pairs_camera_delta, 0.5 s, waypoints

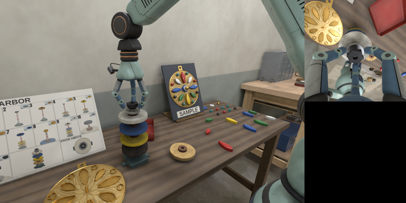R -73 5 549, 2 94 33, 87 -18 46, 52, tips 0 -34 146, 29 17 146, -29 17 147. Base. Camera 440, -1 -94 -33

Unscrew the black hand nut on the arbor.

position x=+0 y=+0 z=+0 rotation rx=+0.1 ry=+10.9 rz=+3.8 grip=-21 thumb thumb_x=+0 thumb_y=+11 thumb_z=+0 index index_x=-10 index_y=-6 index_z=+0 middle middle_x=+11 middle_y=-7 middle_z=-1 | base forward=-1 left=+0 turn_left=+0.0
